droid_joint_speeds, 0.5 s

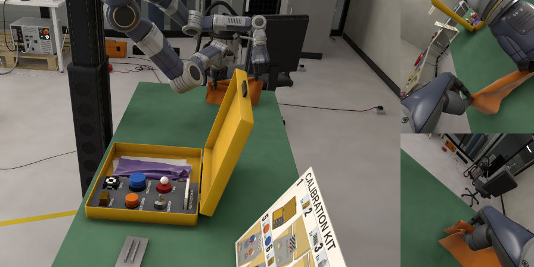R joints -23 45 -56 61 49 -54 -29, 368 257 72, 8 2 -100, -4 100 1, 0, tips 15 40 122, 16 55 124, 7 45 63, -10 43 56, -22 41 51. L joints 47 57 -63 58 85 -84 -89, 549 263 127, 11 0 -99, -5 100 -1, 0, tips 14 -45 122, 17 -54 124, 7 -45 63, -10 -43 56, -22 -42 51. Torso joints 664. Base. Camera 424 -1389 771, -6 86 -50, 99 10 6

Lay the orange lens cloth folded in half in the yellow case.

[0.22, -0.11, -0.05, 0.42, -0.12, -0.23, 0.13, 1.00, 0.000, 0.000, 0.000, 0.000, 0.000, 0.000, 0.000, 0.000, 0.000, 0.000, 0.000, 0.000, 0.000, 0.000, 0.000, 0.03, -0.02, 0.00, 0.30, -0.03, -0.05, 0.28, 1.00, 0.000, 0.000, 0.000, 0.000, 0.000, 0.000, 0.000, 0.000, 0.000, 0.000, 0.000, 0.000, 0.000, 0.000, 0.000, 0.000, 0.000, 0.000, 0.000]
